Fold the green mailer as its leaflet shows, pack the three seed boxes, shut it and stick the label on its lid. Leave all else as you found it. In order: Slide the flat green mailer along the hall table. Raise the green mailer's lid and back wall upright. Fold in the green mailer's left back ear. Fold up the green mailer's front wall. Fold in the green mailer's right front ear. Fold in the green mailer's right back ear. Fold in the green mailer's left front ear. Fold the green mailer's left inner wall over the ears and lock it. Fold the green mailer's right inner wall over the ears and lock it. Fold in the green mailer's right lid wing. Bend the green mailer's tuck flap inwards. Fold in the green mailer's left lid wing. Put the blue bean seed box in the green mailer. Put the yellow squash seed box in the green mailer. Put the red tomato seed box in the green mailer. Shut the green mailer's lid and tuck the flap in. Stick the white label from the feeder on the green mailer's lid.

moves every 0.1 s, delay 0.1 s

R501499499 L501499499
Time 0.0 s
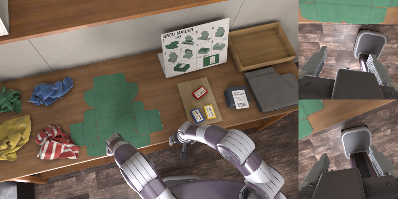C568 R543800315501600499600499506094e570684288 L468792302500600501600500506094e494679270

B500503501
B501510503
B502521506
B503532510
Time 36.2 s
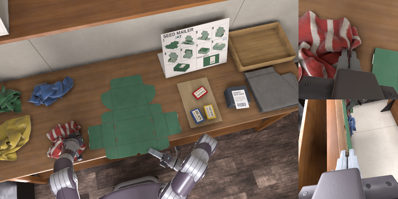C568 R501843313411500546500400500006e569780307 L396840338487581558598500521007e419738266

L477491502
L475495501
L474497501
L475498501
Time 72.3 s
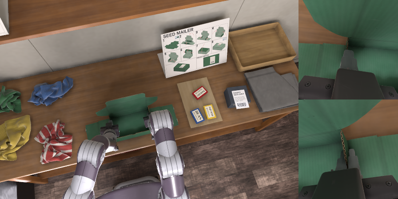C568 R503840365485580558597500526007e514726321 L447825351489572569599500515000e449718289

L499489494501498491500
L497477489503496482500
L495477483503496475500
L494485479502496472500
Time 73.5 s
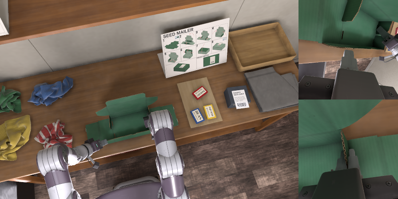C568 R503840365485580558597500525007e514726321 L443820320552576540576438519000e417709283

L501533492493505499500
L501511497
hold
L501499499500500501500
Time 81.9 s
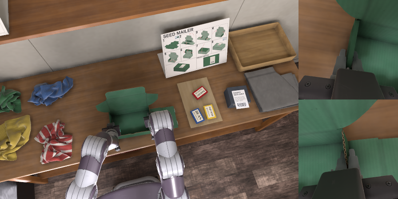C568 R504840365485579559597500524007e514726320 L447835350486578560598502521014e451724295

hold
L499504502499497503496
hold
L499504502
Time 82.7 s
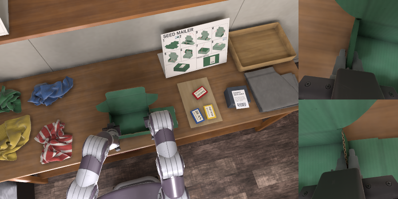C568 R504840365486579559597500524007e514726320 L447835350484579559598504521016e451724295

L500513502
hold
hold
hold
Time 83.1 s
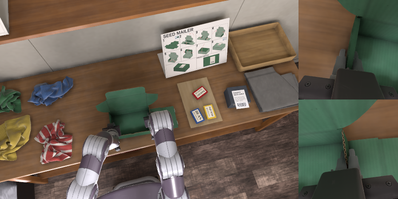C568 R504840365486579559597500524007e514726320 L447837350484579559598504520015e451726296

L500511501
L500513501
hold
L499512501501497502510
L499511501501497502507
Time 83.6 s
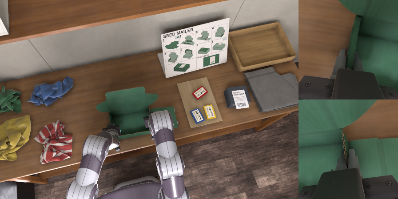C568 R504840365486579559597500524007e514726320 L447837350485579559598504520016e451726296

hold
L500509502
hold
hold
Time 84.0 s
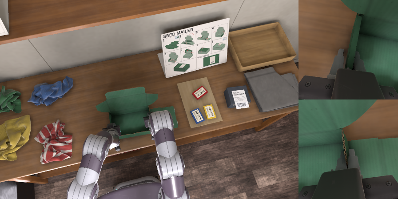C568 R504840365486579559597500524007e514726320 L447838349484581557598504521022e451726296

R499507497501498500523 L500506502
L501495501504498499500
R500504497 L501485500505498497500
R501486494 L500484500
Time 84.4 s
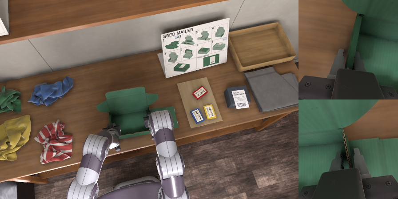C568 R503841365485580558597500525030e514726320 L447838349485581557598503521022e451725296

R502469490503500501500 L500491499503499499486
R503457487 L500497499
R503457483503501501500
R503458482
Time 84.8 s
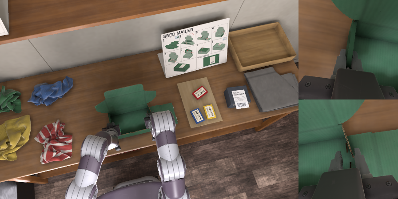C568 R504830361485579560597500525030e515716315 L447834350486579560597500523014e450722294

R506461481502501502482
R520476477498500508500 L500499499500500501495
R535493474494499515478 L500499499
R543504477492499520500
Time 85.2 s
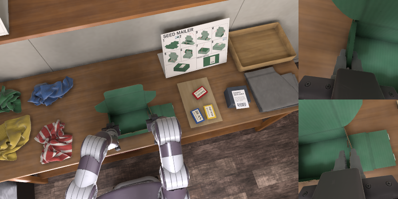C568 R508815353481577561597505523012e520702305 L447834349486579560597500523013e450722294

R543508482492499521495 L500500500500500500500
R542511490492498521500 L499498500501500498500
R542514496492498521500 L498496499502500495500
R542516500492499521500 L498495498502500494500
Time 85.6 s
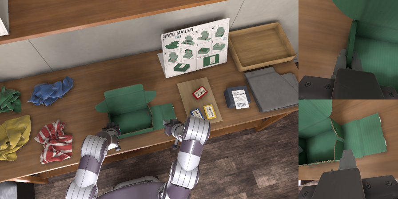C568 R525818346457574552590536523000e547706307 L447833350486579560597499523013e450722294

R542517502492499520500 L497494498501500494500
R541519503492498520500 L497494499501500494500
R539523503493498519500 L497495499501499494500
R528535503494499515500
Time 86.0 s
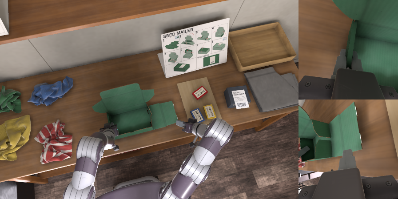C568 R543825348435563542574565519000e570722308 L446831349493579561597491523013e446720293

R515543503496500510500
R504531502
L499499499501500499500
R498500500500501499500
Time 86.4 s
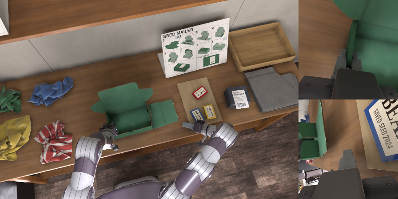C568 R552840349424553537562577515000e580743309 L446831349495579562596488523013e445720292

hold
hold
R488499508
R477499516500499500500
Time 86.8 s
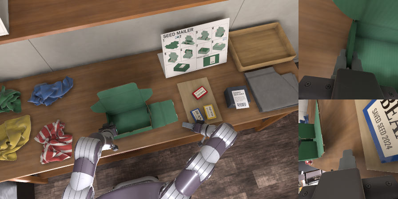C568 R552840349425554538562577514000e579743310 L446831349495578562596487523013e445720292

R471499520
R472496520500499500500
R475486516497496499500 L500501499500500502500
R478475513494492498500 L501503499499500504500
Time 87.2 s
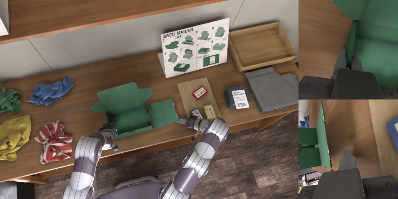C568 R541840357424554536562577515000e571743316 L446831349495578562596487523013e445720292

R480471514492489498500 L502504499499500505500
R480472517491489498513 L502503499499501506500
R479473518491489499500 L502504500499501506500
R479474518493491501519 L501504499499501506500
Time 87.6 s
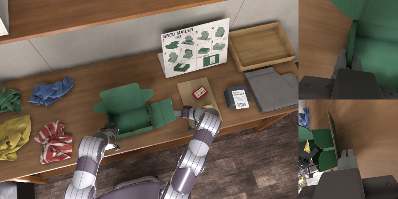C568 R533829364422560519563577515013e562735320 L446832350490579561597494524014e448721293

R479480513494494505500
R479486506495496509522 L500500498
R478493500497499513500
R477497497498501515511 L500499499500501501500
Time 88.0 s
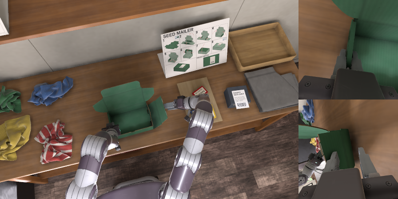C568 R524821369418556505557581513054e555737324 L447834350486579560597499524014e450722294

R476500494499502512500
R475501493500504507507
R474501493502505503500
R474501492503505501500
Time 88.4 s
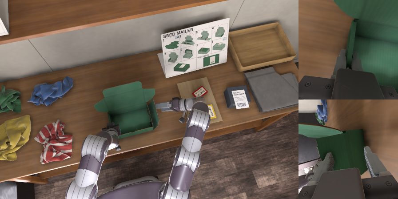C568 R515821368410543507543590510072e553741325 L447834350485579560597500524014e450722294

R476501493504505498500
R477502494505506495497
R481503495507507489500
R486504496510508484494
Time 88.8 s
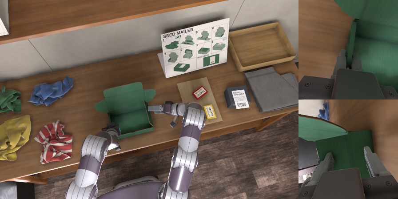C568 R504822366412544516546588511069e547735325 L447834350486579560597500523014e450722294

R489504496511508481500
R492505497512508480495
R494505497512507480500
R495506497512506480493
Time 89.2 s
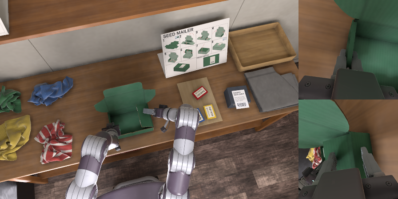C568 R500824365428560535568571517058e538724322 L447834350485579560597500524013e450723294

R496506498513506480500
R497508498514506480494e471496499 Le500500499
R498509499513504479500
R499512499509502478490
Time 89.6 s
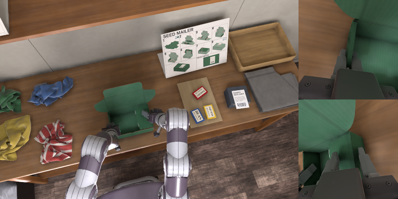C568 R499827364451569553587545521046e527719320 L447834349485579560597500524013e450723294

R501517500504500478500
R502521500500499479500
R503518503500500479500
R504512505501500481495
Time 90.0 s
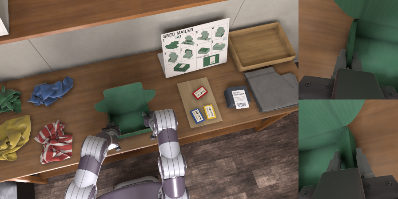C568 R500833364474576559596514524036e516721319 L447834350486579560597500524013e450723294

R504505503502500488500
R504501502501500495469
hold
hold
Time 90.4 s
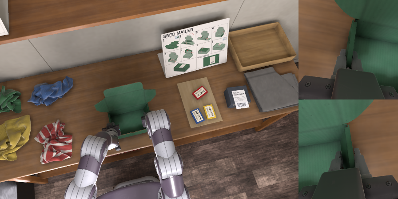C568 R501836365487579560597497525026e511722319 L447834350486579560597500523014e450723294

R501501501
hold
hold
R499501501501500497497
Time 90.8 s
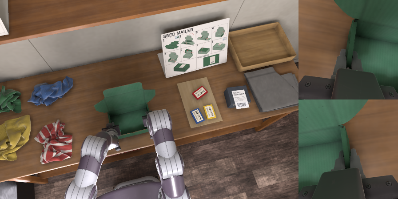C568 R502836366487579560597498524013e512722319 L447834349485579560597500524013e450723294

hold
hold
R498504500
R498507500
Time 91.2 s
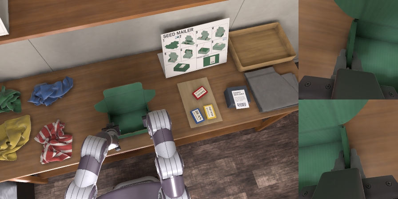C568 R502836366488579560597496524014e511722319 L447834349485579560597500524013e450723294

R498511500
R498513500
R498511500
hold
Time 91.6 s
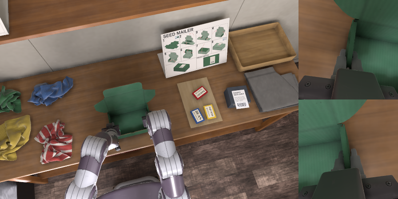C568 R502838366488579560597496524015e511724320 L447834349485579560597500524014e450723294

hold
R499509500
R499512500
hold
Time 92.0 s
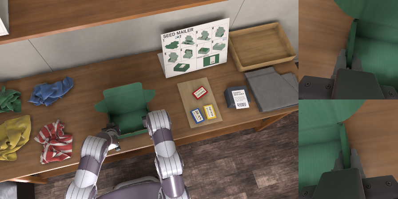C568 R502839366488580559597496524014e511724320 L447834349485579560597500524013e450723294

R499511500502501499510
R499510500502501499508
hold
R498509501
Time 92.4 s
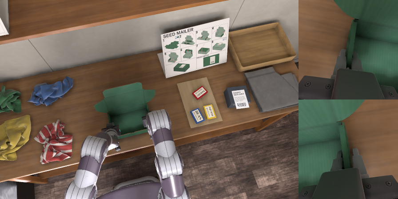C568 R502839365489581558597496524022e511724320 L447834349485579560597500524013e450723294

hold
hold
R498506501504501500508
R498495502
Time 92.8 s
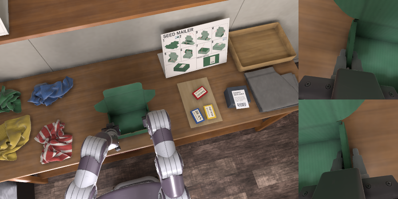C568 R502839365489581557597496525022e511724320 L447834349485579560597500524013e450723294

R498481500505501501500
R500464494505501503500
R504453486504500504500
R509451484503496505500
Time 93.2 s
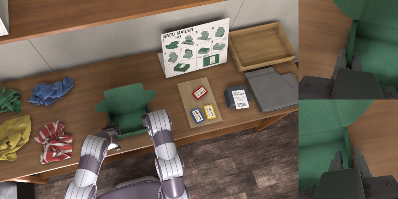C568 R502830364488579560597497524030e511718317 L447834350486579560597500523013e450723294

R513454488502491506495
R520465498501483506500
R526477506501476507497
R530485510501472507500
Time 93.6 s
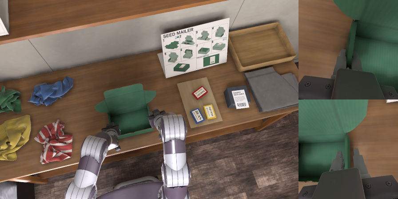C568 R507814360474576559593503537025e523703308 L447834349486579560597500523013e450723294

R531487510500471507495 L500500499500500501500
R526489514500470507500
R520491521500470507493
R511493531500470506500
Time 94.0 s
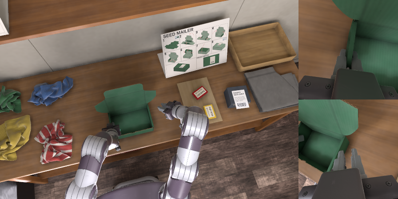C568 R519808366441570539565513575010e542705311 L447834349485579560597500523013e450723294

R504495538500471506496
R500497536500475505500
R499498531500479505500
R498497527500482505500 L499499499
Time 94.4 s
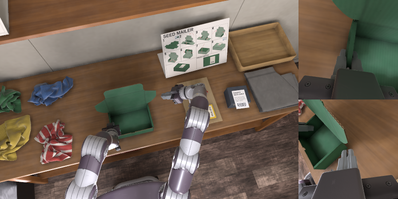C568 R521806381425565511529518594002e549723321 L447834350486579560597500523013e450723294

R498497517501488503500
R498498506501496502500
R498498500501500501495
R494498502501499501500
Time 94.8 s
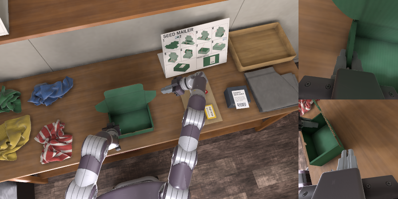C568 R521806388422562500515519597002e549741327 L447834350485579560597500523013e450722294

R486498507501497501500
R480499511501496502500
R479498511500496502500
R483498505500496501500e491559500
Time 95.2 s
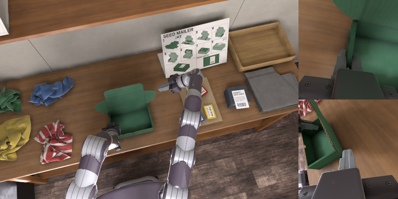C568 R516806391421561496510519598000e546749329 L447834350486579560597500523013e450723294

Re495538498
Le501500504
Re500502499
hold
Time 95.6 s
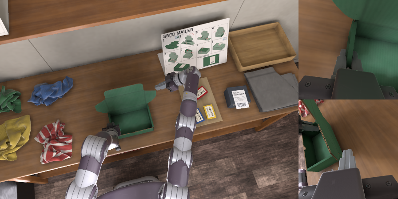C568 R513805393421561494507519598000e544763329 L447834350485579560597500523013e450722294

hold
hold
hold
L501499492
L502499485
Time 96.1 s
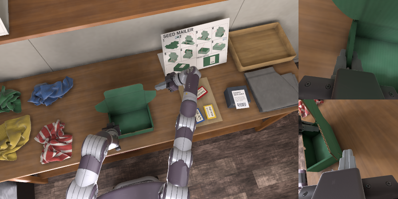C568 R513806393421561494507519598000e544764329 L447834350485579560597500523013e451722294

L503499481
L503498481
L503499482
L503499484
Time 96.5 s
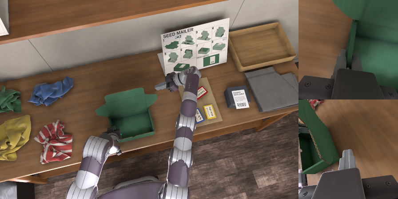C568 R513806393421560494507519598000e544764329 L448834344485579560597500523013e453721292

L502500489
hold
L499499499
hold
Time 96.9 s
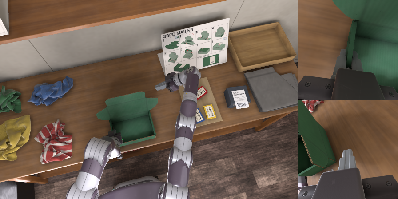C568 R513806393421560494507519598000e544764329 L450834339485579560597500523013e454720291

hold
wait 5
Re500497500
R501499498e501488500
R503499496501500501500
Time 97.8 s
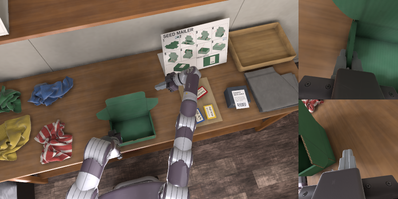C568 R513806393421560494507519598000e544763329 L449833339485579560597500523013e454720291

R503499492
R503497487
R503499481500500499500 L499499498
R502499479
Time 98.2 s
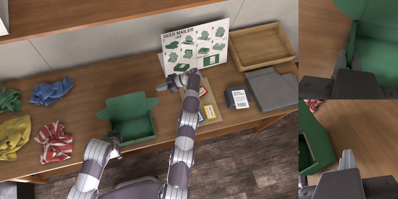C568 R514806391420559495507518598000e545751329 L449833339485579560597500523013e454720290

R501499480
R500499485499499499500
R500499492
R499499497
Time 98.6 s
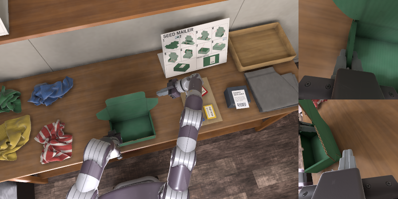C568 R515806383420560495507518598000e546739327 L449833338485579560597500523013e454720290

R499499498
hold
hold
R494498494
R488498487499500499500
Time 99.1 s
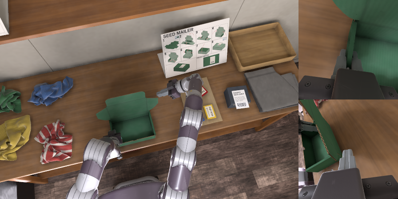C568 R515806382420560494507519598000e546738327 L449833338485579560597500523013e454720290

R491497479
R500495473500500499515
R505495471500500500500
R504498471499499500526
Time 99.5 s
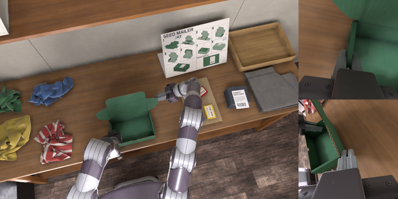C568 R512805375421561494507519598015e545729324 L449833338485579560597500523013e454720290

R498501476499497500500
R492502484500495500522
R486503492500492500500
R481502496499490499505
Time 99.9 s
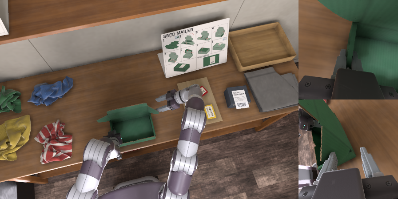C568 R512805366421561492504519598063e545723321 L449833338486578561597500522014e453720290

R475502497499488499500 L500499500
R471500496500486500486
R469499495500487500500
R469497496501490500460
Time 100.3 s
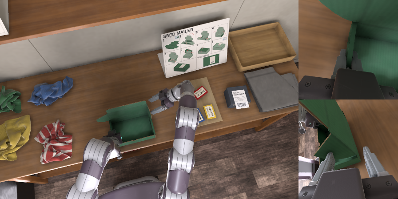C568 R503806364424561477487520597062e538727324 L449833339485579560597500524014e454720290

R477495498509493502460
R488494498519497505490
R496494498518500505486
R499496498509500502500
